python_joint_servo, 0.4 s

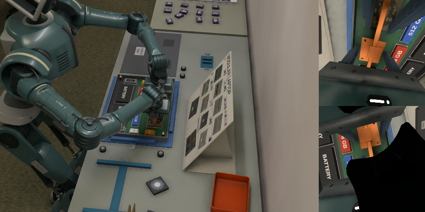R joints 75 36 -85 95 -85 62 143, 476 -42 38, 0 51 -86, 100 2 1, 36. L joints 78 17 -86 85 -101 89 159, 476 29 31, 0 0 -100, -100 -2 0, 73. Torso joints 335. Base. Camera 640 -1397 1220, -9 76 -64, 99 13 2
right.servo_j([1.304, 0.622, -1.484, 1.650, -1.484, 1.075, 2.490])
right.gripper.move(0.036)
left.servo_j([1.367, 0.298, -1.501, 1.491, -1.762, 1.561, 2.777])
left.gripper.move(0.073)
torso.move(0.335)
base.move(0.000, 0.000, 0.000)

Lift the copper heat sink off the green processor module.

right.servo_j([1.276, 0.610, -1.498, 1.621, -1.498, 1.056, 2.469])
left.servo_j([1.366, 0.297, -1.503, 1.488, -1.769, 1.557, 2.776])
left.gripper.move(0.049)
torso.move(0.334)
